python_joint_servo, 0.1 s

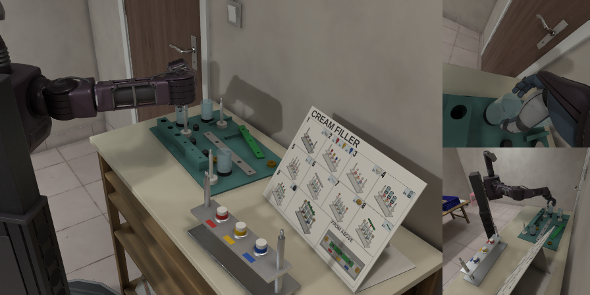R joints 94 72 -104 96 -104 45 -157, 532 -344 90, 0 0 -100, 99 14 0, 51, tips 13 7 105, 20 71 106, 6 71 105, -8 34 55, -18 33 50. Torso joints 654. Base. Camera -974 -824 862, 83 18 -52, 21 -98 -1
arm.servo_j([1.646, 1.257, -1.824, 1.683, -1.810, 0.780, -2.742])
arm.gripper.move(0.051)
arm.move_thumb(0.013, 0.007, 0.105)
arm.move_index(0.020, 0.071, 0.106)
arm.move_middle(0.006, 0.071, 0.105)
arm.move_ring(-0.008, 0.034, 0.055)
arm.move_little(-0.018, 0.033, 0.050)
torso.move(0.654)
base.move(0.000, 0.000, 0.000)

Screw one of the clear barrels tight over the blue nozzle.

arm.servo_j([1.623, 1.252, -1.830, 1.677, -1.829, 0.753, -2.728])
arm.gripper.move(0.044)
arm.move_thumb(0.013, 0.011, 0.105)
arm.move_index(0.020, 0.067, 0.106)
arm.move_middle(0.006, 0.066, 0.105)
